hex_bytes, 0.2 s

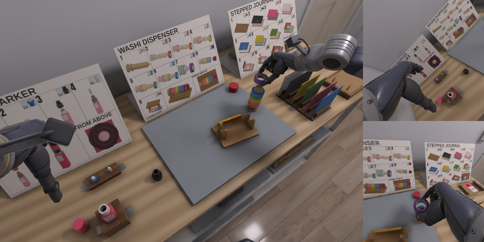R 269 489 584, -50 86 2, 3 0 100, 25, tips 15 19 124, 15 72 125, 7 45 63, -10 42 56, -22 42 51. L -237 336 175, 0 100 0, 33 0 -94, 96, tips 15 12 123, 21 -106 124, 4 -106 125, -13 -107 122, -28 -104 102. Base. Camera 1507, -3 78 63, 100 3 0

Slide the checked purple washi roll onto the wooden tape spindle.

77D816856800800800E5E800800800800800800800800800800800800800800800800800800800800800000800800800800800800800800800800800800800800800800800800
